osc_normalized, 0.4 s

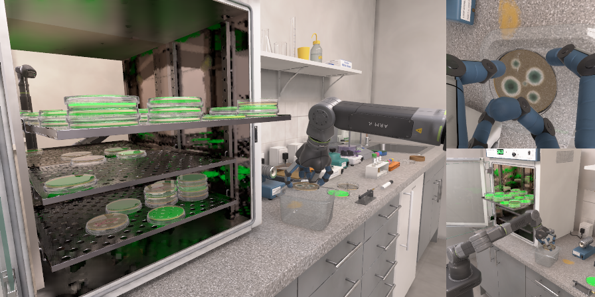R 509 -362 127, 38 -27 -88, -71 52 -47, 0, tips 0 -34 142, 50 0 147, 0 -21 94, -50 0 147. Camera 86 379 366, 73 -67 -15, -68 -73 -3

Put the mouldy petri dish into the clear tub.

[0.025, -0.017, -0.327, 0.090, 0.015, -0.015, 1.00, 0.000, 0.000, 0.000, 0.000, 0.000, 0.000, 0.000, 0.000, 0.000, 0.000, 0.000, 0.000]
